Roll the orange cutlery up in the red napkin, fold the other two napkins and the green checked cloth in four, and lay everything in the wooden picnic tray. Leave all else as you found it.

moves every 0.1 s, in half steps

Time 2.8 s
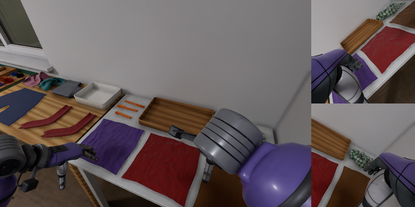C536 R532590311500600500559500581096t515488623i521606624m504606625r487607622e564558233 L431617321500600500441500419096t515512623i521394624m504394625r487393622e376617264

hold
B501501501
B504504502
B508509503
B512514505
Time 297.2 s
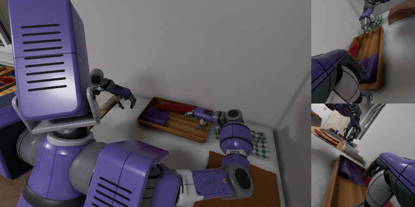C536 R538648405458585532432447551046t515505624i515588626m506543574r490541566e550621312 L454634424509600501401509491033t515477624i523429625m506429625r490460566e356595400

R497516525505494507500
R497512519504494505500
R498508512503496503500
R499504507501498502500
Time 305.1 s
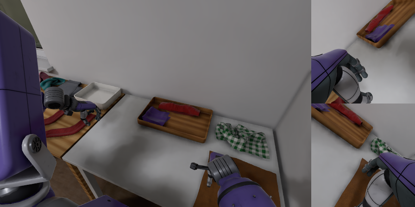C536 R549655338500600500541500591090t515494624i524600625m506599625r490541566e546597241 L415634398500600500436500423033t515477624i523429625m506429625r490460566e327591355

R500520500
R500520500
R500518500
R500516500
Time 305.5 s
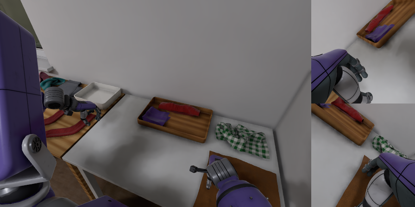C536 R549659338500600500541500591090t515494624i524600625m506599625r490541566e546598242 L415634398500600500436500423033t515477624i523429625m506429625r490460566e327591355

R500510500
R500506500
hold
hold
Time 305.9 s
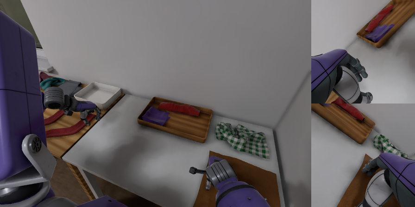C536 R549661338500600500541500591090t515494624i524600625m506599625r490541566e546599242 L415634398500600500436500423033t515477624i523429625m506429625r490460566e327591355

R500500500
hold
hold
R501500502
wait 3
R500502500
R500504500
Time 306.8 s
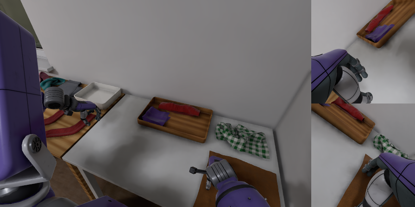C536 R549661338500600500541500591090t515494624i524600625m506599625r490541566e546599242 L415634398500600500436500423033t515477624i523429625m506429625r490460566e327591355

R500506500
R500508500
R500510500
R500510500
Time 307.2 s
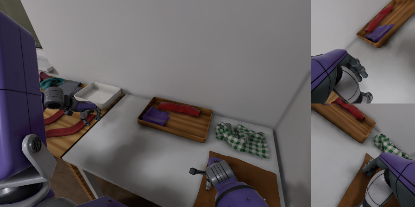C536 R549663338500600500541500591090t515494624i524600625m506599625r490541566e546600242 L415634398500600500436500423033t515477624i523429625m506429625r490460566e327591355

R500508500
R500506500
hold
hold
R498502501
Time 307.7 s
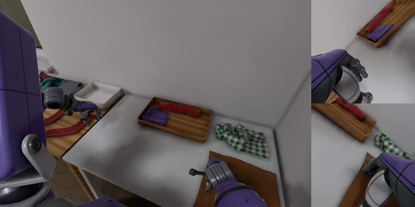C536 R549664338500600501541500591090t515494624i524600625m506599625r490541566e546600242 L415634398500600500436500423033t515477624i523429625m506429625r490460566e327591355

R494502502
R489502505m500501500
R483502507
R476502510
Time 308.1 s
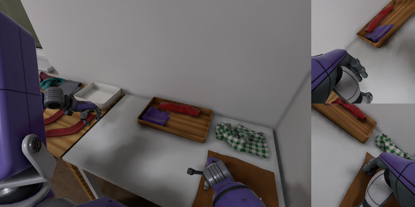C536 R547664339500600501541499591090t515494624i524600625m506600625r490541566e546601243 L415634398500600500436500423033t515477624i523429625m506429625r490460566e327591355

R470502512
R465500515m501500501
R461500516
R459502517m501499501
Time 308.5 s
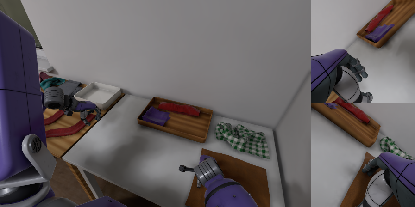C536 R540664342500600501541500591091t515494624i524600625m506600625r490541566e545605246 L415634398500600500436500423033t515477624i523429625m506429625r490460566e327591355

R458502518
R458502520e498520527
R458502520498500501500
R458502518m500499500
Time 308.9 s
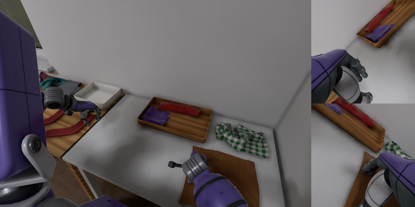C536 R531664346500600500542499591090t515494624i524600625m507600626r490541566e545610252 L415634398500600500436500423033t515477624i523429625m506429625r490460566e327591355

R458502518
R459502517
R458502518m501499500
R460502519
